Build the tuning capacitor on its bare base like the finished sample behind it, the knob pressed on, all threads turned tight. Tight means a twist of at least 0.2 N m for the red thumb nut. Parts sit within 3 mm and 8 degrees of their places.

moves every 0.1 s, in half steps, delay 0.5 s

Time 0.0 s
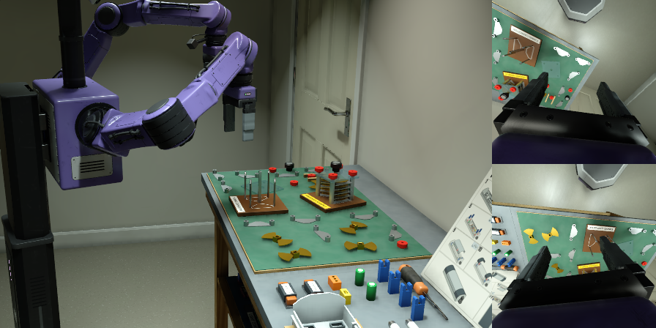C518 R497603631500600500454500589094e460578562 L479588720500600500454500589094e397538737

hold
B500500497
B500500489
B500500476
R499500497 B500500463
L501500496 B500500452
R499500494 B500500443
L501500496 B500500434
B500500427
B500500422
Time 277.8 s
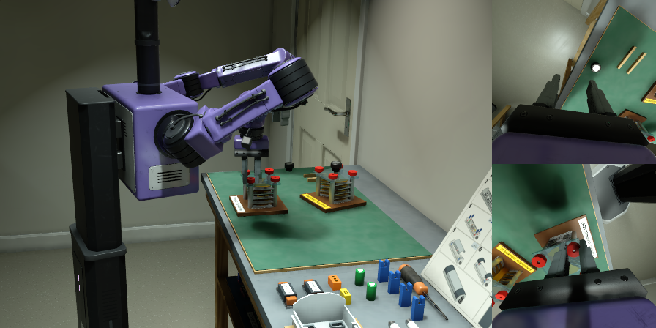C518 R506644657500600500400500509023e526557582 L534629772500600500546500411052e453595769

hold
R500508500500502500500
hold
hold
R500504500
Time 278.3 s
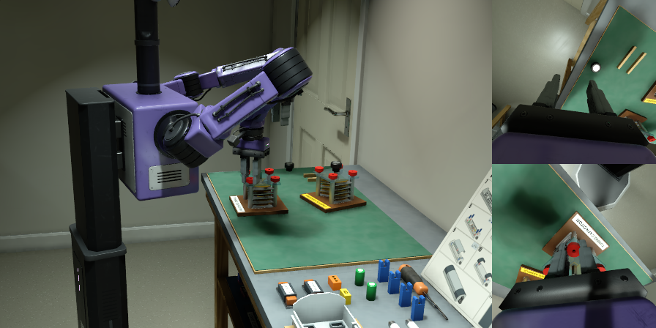C518 R506644657500600500409500542023e524554583 L534629772500600500546500411052e453595769

R500500500
hold
R500500500500500500513
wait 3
R500496500 L501500498
R500480500 L503494492
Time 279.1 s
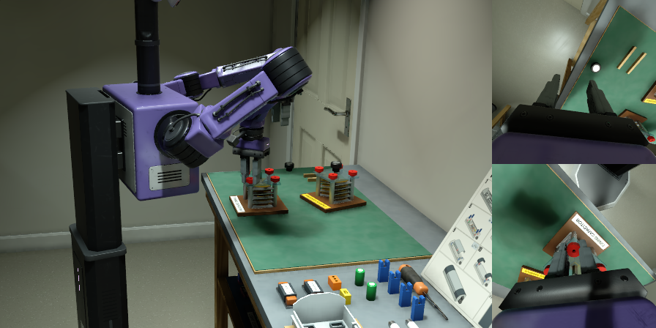C518 R506644657500600500410500543024e524553583 L534629772500600500546500411052e453595769

R501462498 L507492486
R509448487500494500500 L513508473
R520444470500486500500e486510438 L518534462
R539450445500472500500e489534408 L524566449
R557460422500462500500e489556387 L529586442
R570470405499452502500e484574376 L527594441
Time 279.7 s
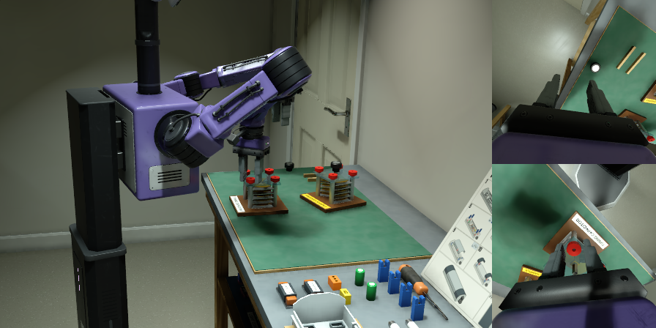C518 R507642657500600500410500543036e523552582 L535628771500600500546500411052e454595769

R574476396499444502524e477588379 L524590446
R577482392498440499500e469598388 L517574461
R577486392498438499500e463602401 L511556476
R577490392497440498500e462604417 L505534489
R577492392497442498500
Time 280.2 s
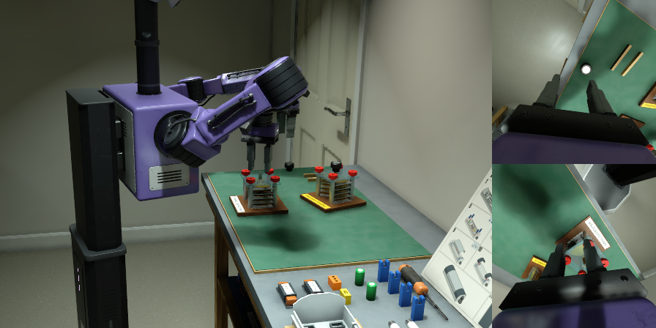C518 R515631645500600501403500524036e520560562 L540641761500600500546500411052e457601766

R572494399498450499500
R565498409498458499500
R551504431498470499500 L500498500
R536510450497478498500
R521510473
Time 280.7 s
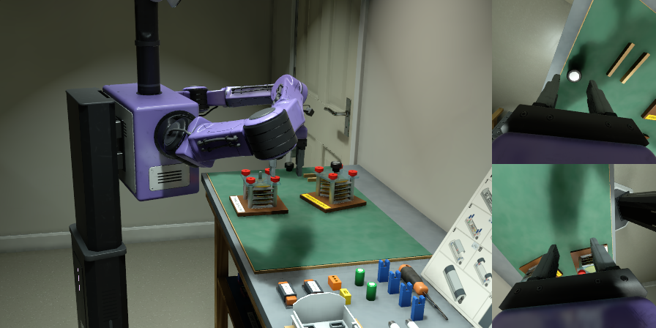C518 R532628622500600501402500479060e512583540 L542653756500600500546500411052e459607764

hold
R502502497
hold
hold
L500524500
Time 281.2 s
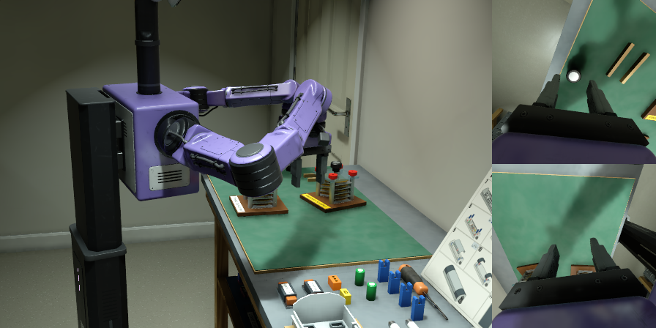C518 R543629607500600501410500457060e506596534 L542653755500600500546500411052e459607764

L500548500
L500562500
L499554502
L499534502e497522498
hold
hold
